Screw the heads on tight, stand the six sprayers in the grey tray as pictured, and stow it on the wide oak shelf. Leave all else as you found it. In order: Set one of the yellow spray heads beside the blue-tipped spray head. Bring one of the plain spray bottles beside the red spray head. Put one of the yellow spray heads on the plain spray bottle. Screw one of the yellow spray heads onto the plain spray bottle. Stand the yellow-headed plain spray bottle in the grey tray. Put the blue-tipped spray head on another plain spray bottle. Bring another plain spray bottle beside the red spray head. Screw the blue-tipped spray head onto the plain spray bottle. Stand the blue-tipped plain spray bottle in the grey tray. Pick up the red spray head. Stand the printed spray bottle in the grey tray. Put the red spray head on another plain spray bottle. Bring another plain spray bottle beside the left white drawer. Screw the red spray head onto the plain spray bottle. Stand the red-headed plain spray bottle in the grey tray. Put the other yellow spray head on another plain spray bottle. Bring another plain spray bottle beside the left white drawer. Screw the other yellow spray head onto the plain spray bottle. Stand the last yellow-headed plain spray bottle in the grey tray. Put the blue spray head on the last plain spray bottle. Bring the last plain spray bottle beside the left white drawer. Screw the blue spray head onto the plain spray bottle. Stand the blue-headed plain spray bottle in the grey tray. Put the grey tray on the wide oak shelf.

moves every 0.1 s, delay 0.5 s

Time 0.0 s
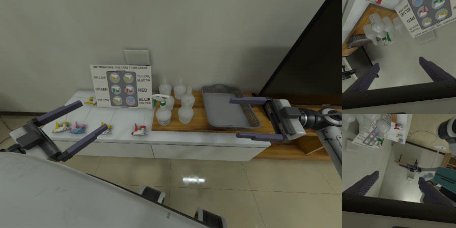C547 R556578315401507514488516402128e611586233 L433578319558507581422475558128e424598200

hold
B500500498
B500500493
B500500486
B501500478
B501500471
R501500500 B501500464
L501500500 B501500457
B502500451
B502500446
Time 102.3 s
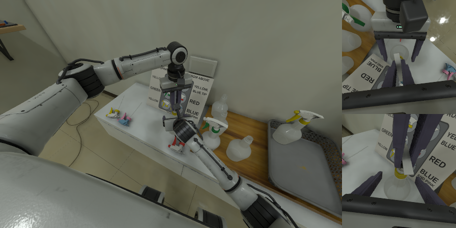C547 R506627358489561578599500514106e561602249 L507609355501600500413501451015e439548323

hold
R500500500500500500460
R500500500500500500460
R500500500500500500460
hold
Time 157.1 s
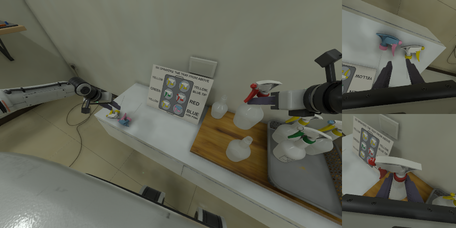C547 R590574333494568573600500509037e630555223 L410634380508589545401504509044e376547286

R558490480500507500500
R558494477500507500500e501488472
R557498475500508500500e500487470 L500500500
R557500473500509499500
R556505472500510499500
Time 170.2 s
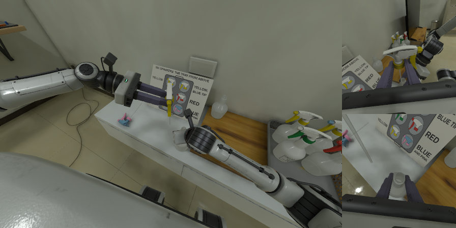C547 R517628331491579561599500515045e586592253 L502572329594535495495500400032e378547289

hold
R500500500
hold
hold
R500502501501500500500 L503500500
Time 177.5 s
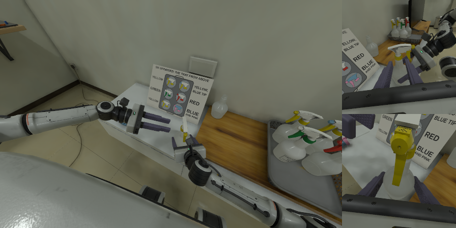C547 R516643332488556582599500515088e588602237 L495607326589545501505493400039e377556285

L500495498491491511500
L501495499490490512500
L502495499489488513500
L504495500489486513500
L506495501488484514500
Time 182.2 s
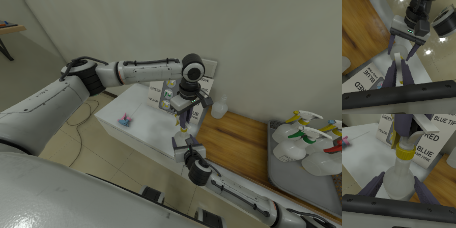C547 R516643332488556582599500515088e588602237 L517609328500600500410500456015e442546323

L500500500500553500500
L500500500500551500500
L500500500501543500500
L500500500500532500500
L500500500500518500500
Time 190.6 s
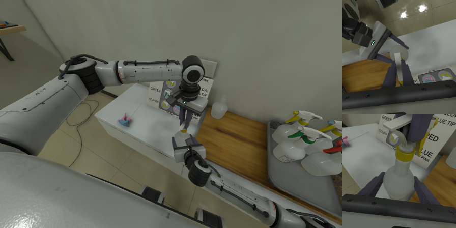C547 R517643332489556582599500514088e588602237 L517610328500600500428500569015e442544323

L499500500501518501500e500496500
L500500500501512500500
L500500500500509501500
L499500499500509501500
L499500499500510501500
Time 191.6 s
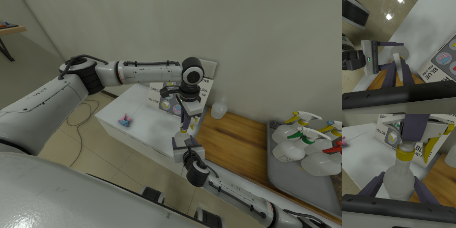C547 R517644332491556582599500511088e586603236 L517611328500600500472500596016e442545323

hold
hold
R499500500500496500518
hold
hold
hold
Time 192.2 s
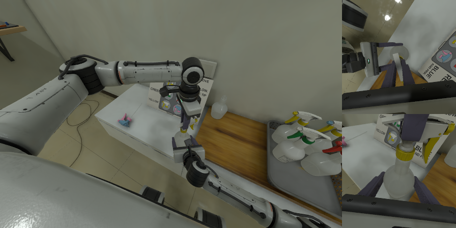C547 R517644332491556582599500511088e586603236 L517611328500600501475499597017e442544323

hold
hold
R500497500498499500500 L500500501500494500500
R499491500496499500500 L500500501500482500500
R500484500493499499500 L500500500500469500500
R500477499491499498500 L500500500500459500500e499500500
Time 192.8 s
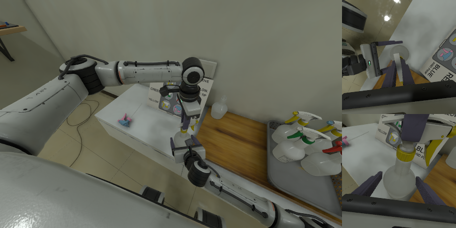C547 R517644332488556582599500514106e588602236 L517611328500600500478500598015e442544323

R499475499490498498500 L500500500500452500500
R498477499490498499500 L500500500500450500500
R498481499492499499500 L500500500500450500500
R500487499495499499500 L500500500500450499500e498501500
R500493499497500499500 L500500500500450500500
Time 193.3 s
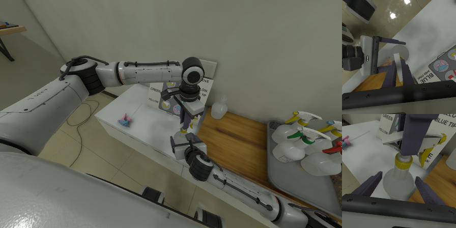C547 R517637332488564576599500516106e589598242 L517611328500600500439500580015e442545323

L500500500500450500500
R500500500500500500500 L501500500500450500500
L500500500500449500500e499501500
L500500500500455500500
L500500500500464500500
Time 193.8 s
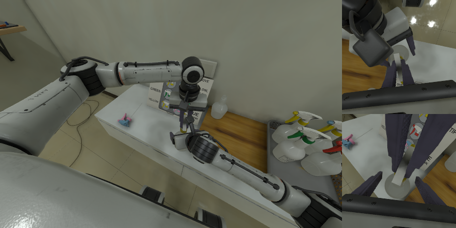C547 R516628331487573567598500518106e589593250 L517610328500600500400500497015e442546323

L500500500500476500500
hold
L500500500500498500500
hold
hold
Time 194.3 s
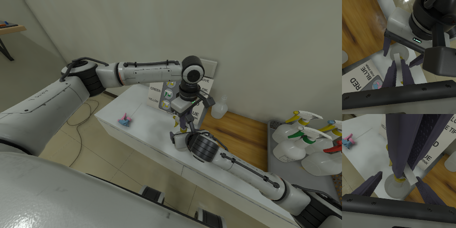C547 R516627331487573567598500518106e589593250 L517610328500600500437500422015e442547323

R500500500500500500460
R500500500500500500460
R500500500500500500460
hold
R500500500500500500460
R500500500500500500470
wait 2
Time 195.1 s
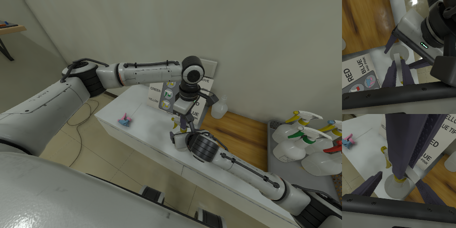C547 R516627331487573567598500518098e589593250 L517610328500600500445500417015e442547323

hold
hold
L500500500500495500500
L500500500500486500500
L500500500500475500500
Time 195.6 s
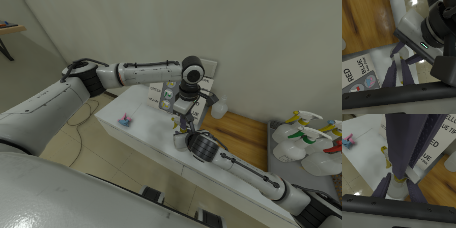C547 R516627331487573567598500518047e589593250 L517610328500600500445500417015e442547323

L500500500500465500500e500499500
L500500500500465500500
L499500500500471500500
L500500500499481500500
L500500500499492500500
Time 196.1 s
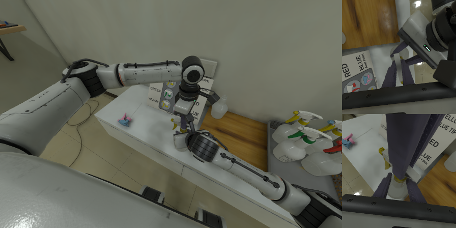C547 R516627331487573567598500518047e589593250 L517610328501600500464500407015e442547323

L500500500500498500500
hold
hold
R500500500500500500484 L500500500500500500529
hold
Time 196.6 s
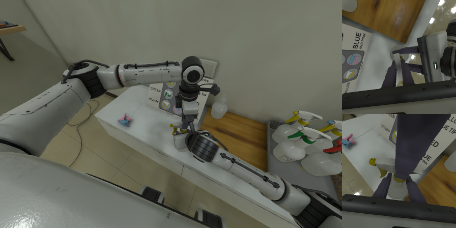C547 R516627331487573567598500518047e589593250 L517610328500600500508500400015e442548323

hold
hold
hold
hold
L500494500
L500484500
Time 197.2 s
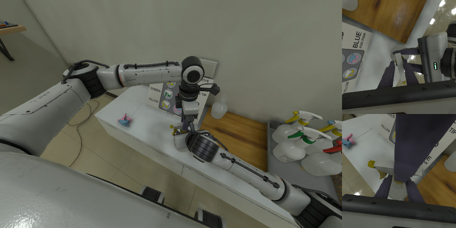C547 R516627331487573567598500518037e589593250 L517610328501600500508500400045e442548323

L497477502500503500500
L491475506501508500500
L482476513502516500500
L473476520503525500500
R500495500 L466483524504531500500
R500485501 L463493524505533500500e462494494
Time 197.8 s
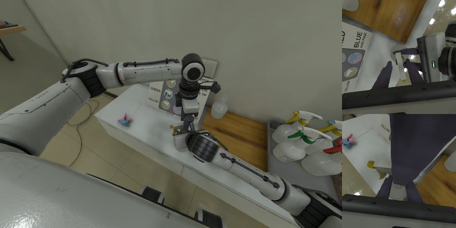C547 R516627331487573567598500518037e589593250 L517606328501600500507500400044e442545323

R504476500500501500500e504491509 L462505523507534501500e460498491
R514472497500503500500 L461515522508535502500
R526469494500506500500 L461523520509535502500
R536463491499509500500 L461529519509534502500
R544459490500511500500 L461531518509534502500
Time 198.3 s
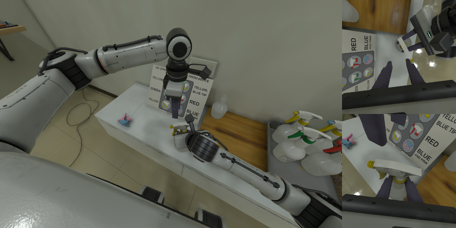C547 R516626331487573567598500518037e589593251 L503594338502600505466506406044e426540322

R547458489500512500500 L460533517510533502500
R549459488500511499500e522481498 L457533516512532502500
R550461488500510499500e525479495 L455532516513531503500
R552464487500508500500 L452531515513529503500
R553468486500507500500 L450529514513527503500
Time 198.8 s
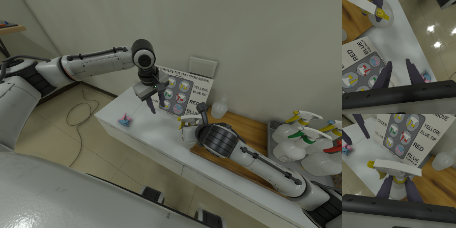C547 R529608328494573568600501508037e597586251 L482605349508598518416516448044e403545313

R555471485 L448526513514525504500
R556475485499502499500 L447524513515523504500
R557481483 L449521512515520504500
R558487482 L455520510513516503500
R559494481501501500500 L468518510511512503500
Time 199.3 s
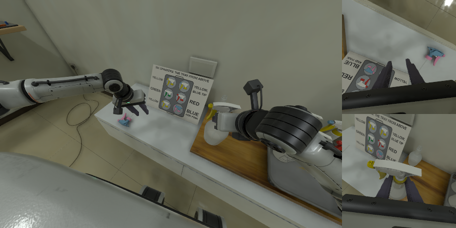C547 R556587321506573568600501491037e611577245 L457623358518593532402517507044e381546294

R559502479500504500500 L482518510507508502500
R554510479500507499500 L493516510504504501500
R546515481500508499500 L500513508
R539517483500508499500e504451449 L503509506
R531517485500508500500e501426460 L502504503
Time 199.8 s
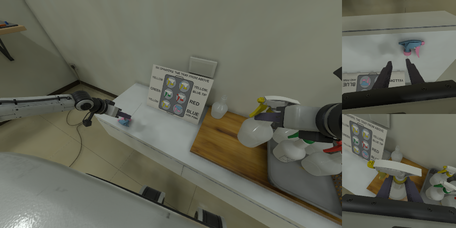C547 R587576311507573567599501488037e627567217 L430636364527584547411503545044e372543280

R526518487500508500500e496419475
R532525483500510500500e490433486
R540532479500513500500e491459489
R539532479500513500500e494480495
R532530482499511500500e499496497
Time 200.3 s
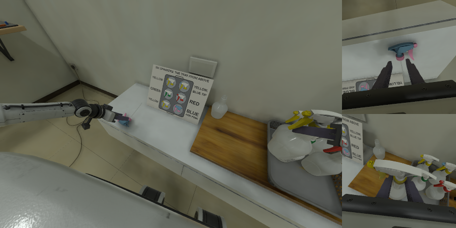C547 R613583300516573566597500476037e631541186 L428642369529582550414500551044e374546283

R521529487499508500500
R510526494500504500500
R503522498 L500501500
R500515499
R500508500
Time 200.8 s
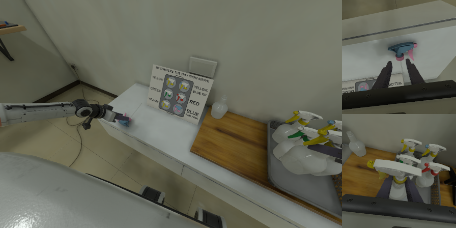C547 R633600289531573561589500455037e627521181 L428643369529582550414500550044e374546283

hold
R500500500
hold
L501501501
R500505500 L501505503
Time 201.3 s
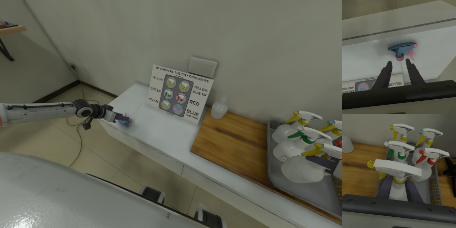C547 R635610288533573559587500451037e629528182 L428643369529582550414500550044e374546283

R500511501 L502511505
R500516501 L504518508
R500518500 L505521511
R500517500 L505520511
R500513500 L505515509
R500509500 L503511506
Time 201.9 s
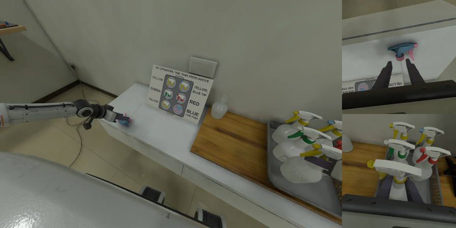C547 R636612288533573559587500452037e629530182 L428644370529582550414500550044e375547285

R500507500 L501507504e505501507
L501504502
L501500502500500500500
hold
hold
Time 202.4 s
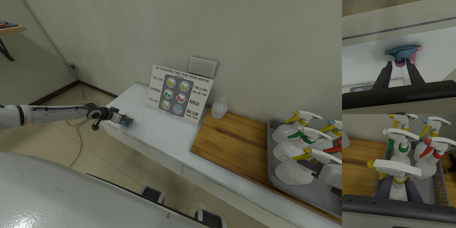C547 R636620288533573559587500452037e630536183 L431654375529582550414500551044e381553291

R500501500500500500512 L500500500500500500460
L500500500500500500460
L500500500500500500460
L500500500500500500464
hold
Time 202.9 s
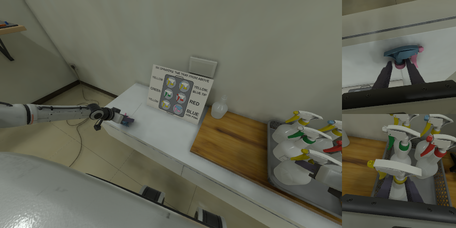C547 R636621288533573560587500452037e630537184 L432655376529582549414500550044e382553292

hold
R500499499 L500499500
R498494496 L500491500
R495489491 L501481500
R491481485 L510478498497495496500
R488475480 L523481495493489492500
